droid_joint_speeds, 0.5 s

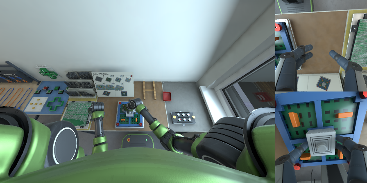R joints -38 0 88 33 -66 121, 375 82 921, -1 -1 -100, -1 -100 1, 72, tips 0 -43 144, 12 46 147, -12 46 147. L joints 14 -20 116 -37 -80 -111, 333 353 977, 0 0 -100, 14 99 0, 44, tips 0 31 145, 12 -30 147, -12 -30 146. Torso joints 827. Base. Head 0 60. Camera 99 1 1815, 50 0 -87, 0 -100 0

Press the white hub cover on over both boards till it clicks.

[0.36, -0.34, 0.66, -0.08, -0.24, 0.23, 0.28, 0.000, -0.011, 0.002, 0.000, 0.003, 0.000, 0.000, 0.003, 0.000, 0.00, 0.00, 0.00, 0.00, 0.00, 0.00, 0.65, 0.000, 0.000, 0.000, 0.000, 0.000, 0.000, 0.000, 0.000, 0.000, 0.000, 0.000, 0.000, 0.000, 0.00, 0.00]
